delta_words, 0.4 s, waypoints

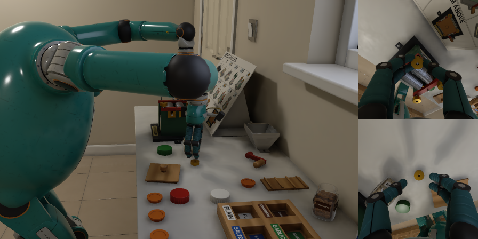R 56 414 960, 0 100 0, -26 0 -96, 45, tips 0 -32 145, 12 31 146, -12 30 147. L 32 328 1287, 3 100 -5, 79 -6 -61, 15, tips 0 17 145, 12 -15 146, -12 -15 146. Base. Camera 1284, 1 32 95, 100 -2 0

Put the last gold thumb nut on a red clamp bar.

R right 2 down 18 close 5t500504500i500496500m500496500 L down 2 near 1 tipaway 0 close 14t500487495i500510496m500512496 B500500500
